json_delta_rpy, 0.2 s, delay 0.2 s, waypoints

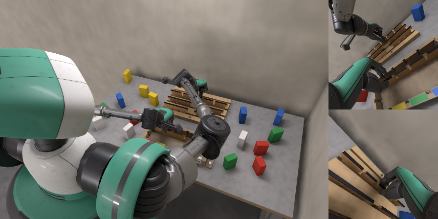R 650 -123 53, -1 -26 -97, 100 0 -1, 3, tips 15 38 126, 24 55 126, 7 56 126, -10 40 66, -22 39 59. L 414 -66 73, 7 9 -99, -100 -2 -7, 12, tips 16 -33 125, 24 -59 126, 6 -60 125, -10 -43 56, -22 -41 51. Base. Camera -146 -391 882, 59 34 -73, 42 -90 -8

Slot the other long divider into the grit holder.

{"right": {"position": {"x": -0.5, "y": 0.5, "z": 12.5}, "grip": 0.00, "thumb": {"thumb_x": 2.0, "thumb_y": 14.6, "thumb_z": -5.1}, "index": {"index_x": -1.5, "index_y": -5.0, "index_z": -2.0}, "middle": {"middle_x": -1.1, "middle_y": -5.0, "middle_z": -3.0}, "ring": {"ring_x": 0.1, "ring_y": -0.1, "ring_z": -6.1}, "little": {"little_x": 1.1, "little_y": 0.0, "little_z": -4.4}}, "left": {"position": {"x": 51.3, "y": 147.8, "z": 42.6}, "rotation": {"roll": 0.0, "pitch": -0.1, "yaw": -0.2}, "grip": 0.17, "thumb": {"thumb_x": -1.0, "thumb_y": 1.6, "thumb_z": -0.1}, "index": {"index_x": 0.0, "index_y": -2.9, "index_z": 0.1}, "middle": {"middle_x": 0.0, "middle_y": -2.2, "middle_z": 0.1}, "ring": {"ring_x": 0.1, "ring_y": 2.4, "ring_z": 9.2}, "little": {"little_x": 1.1, "little_y": 1.8, "little_z": 7.3}}, "base": {"forward": 0.1, "left": -0.2, "turn_left": 0.0}}
